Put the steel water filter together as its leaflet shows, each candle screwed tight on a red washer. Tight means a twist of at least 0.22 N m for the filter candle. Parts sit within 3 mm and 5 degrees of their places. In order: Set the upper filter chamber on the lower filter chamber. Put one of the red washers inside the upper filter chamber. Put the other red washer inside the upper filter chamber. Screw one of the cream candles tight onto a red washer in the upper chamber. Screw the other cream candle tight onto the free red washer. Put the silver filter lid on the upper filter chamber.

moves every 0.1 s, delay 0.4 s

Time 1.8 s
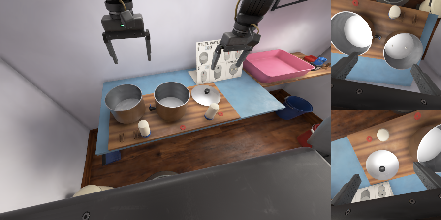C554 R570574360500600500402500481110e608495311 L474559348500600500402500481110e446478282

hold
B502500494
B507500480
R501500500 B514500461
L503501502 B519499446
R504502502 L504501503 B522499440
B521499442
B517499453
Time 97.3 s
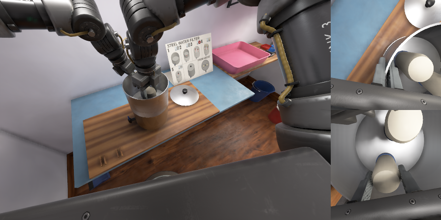C554 R488593336498600503575499566051e547502326 L466593364521595525577500436005e407513304

R500501499500559500500e500501501
R499501499500560500500
R499501500500559501500e500497498
R499501500500559501500
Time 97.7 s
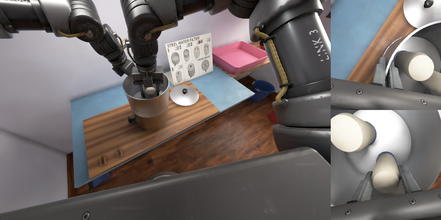C554 R488593336500600500599500488051e548506329 L466593363522594526576500435005e406514304

R499501500500560501500e500499499
R499501500500556501500e499497498
R499501501501550500500
R498501501501536500510
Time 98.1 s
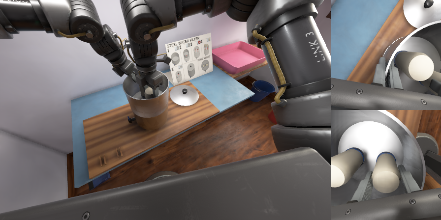C554 R488593336500600500558500418051e547506329 L466593363522594526576500435005e406514304

R499500501501519500500
hold
R500500501500500500500
hold
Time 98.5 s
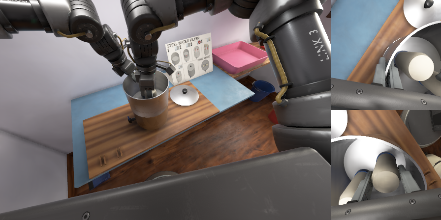C554 R488593336500600500488500401051e548506329 L466593364522594526576500436005e406514304

hold
hold
R500500500500483500500
R500500500500466500500
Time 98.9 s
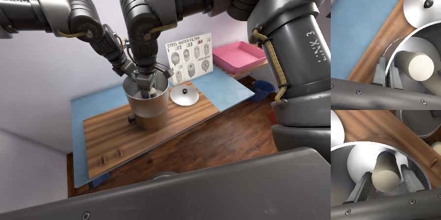C554 R488593336500600500478500402061e548507329 L466593363522594526576500435005e406514304

R500500500500452500500e498490494
R500500500500444500500
R500500500500441500500
R500500500500441500500e497489492
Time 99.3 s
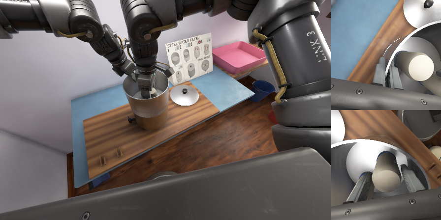C554 R488593336500600500500500400061e548506328 L466593363522594526576500435005e406514304

R500500501500440500500
R500500500500440500500
R500500500500440500500
R500500500500440500500e495488489
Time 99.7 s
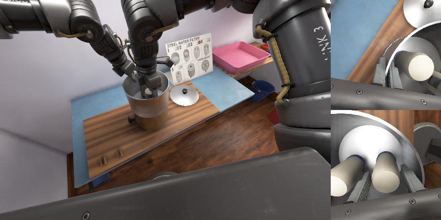C554 R488593336500600500571500430061e547502326 L466593363522594526576500435005e406514304

R500500500500441500500
R500500500500440500500
R500499501500441500500
R500500501500441500500e493489489
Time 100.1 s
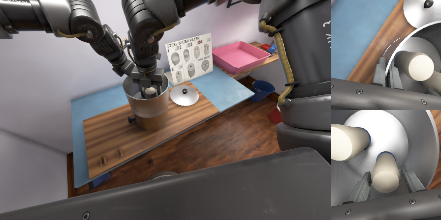C554 R488593336500600500600500505061e545497322 L466593363522594526576500435005e406514304

R500500500500440500500
R500500500500441500500
R496499497501438500500
R494499493504434499500e487492488
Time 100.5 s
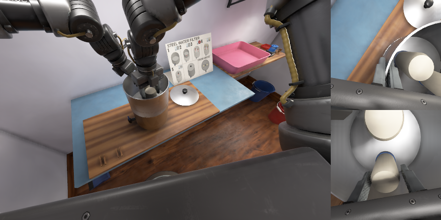C554 R488593336500600500563500578061e543493318 L466593363522594526576500435005e406514304

R492499489507429499500e483492487
R498500496511431497500e480491485
R500500501507436498500e488495491
R501500502503439498500e493497495
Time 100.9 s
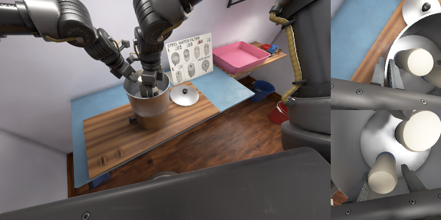C554 R489593336495600492493508599061e546493318 L465593363526590534576503435006e400514301

R501500501501444499500
R500500501501454500500
R500500500501473500500
R501500500500490500500
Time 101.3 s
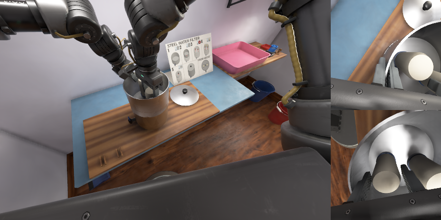C554 R488593336500600500418500557061e542491315 L466593364523593527576500435005e406514304

hold
R500500501500500500500
hold
R500500500500500500485
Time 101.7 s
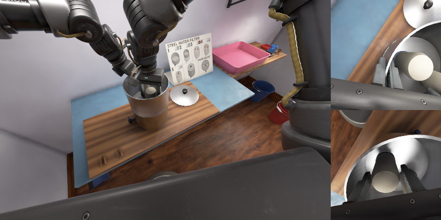C554 R488593336500600501401500517061e540489313 L466593364523594527576500436005e406514304

hold
hold
hold
R500500500500509500500
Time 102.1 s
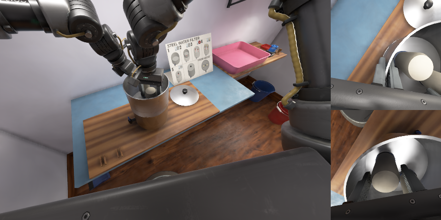C554 R488593336500600501401500517060e540489313 L466593364523594527576500436005e406514304

R500500500500525500500
R500500500500541500500
R500500500500551500500 L500502500500500501500
R499500500500556501500
